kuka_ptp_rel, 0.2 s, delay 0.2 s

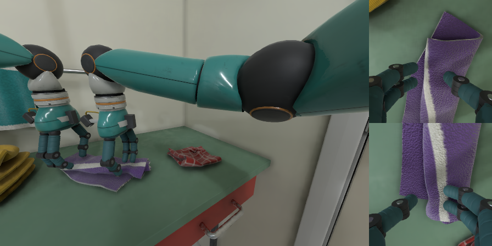R joints 82 8 -50 60 55 -100 76, 523 61 905, 9 -3 -100, 95 -30 9, 35, tips 0 -26 146, 12 26 146, -12 25 146. L joints 89 50 -81 75 92 -75 -156, 576 198 912, 8 -4 -100, 94 -32 9, 34, tips 0 26 146, 12 -25 146, -12 -25 146. Torso joints 482. Base. Head -14 14. Camera 199 -23 1088, 94 -24 -24, -24 -97 0

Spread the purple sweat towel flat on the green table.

R: PTP_REL {A1 1.06, A2 0.24, A3 0.61, A4 -0.96, A5 0.40, A6 -0.47, A7 -0.87}
R: GRIP(35.0)
R: SET_middle({middle_x 0.0, middle_y 1.9, middle_z -0.1})
L: PTP_REL {A1 0.97, A2 -0.83, A3 0.46, A4 -1.84, A5 0.48, A6 -1.37, A7 -0.83}
L: GRIP(34.7)
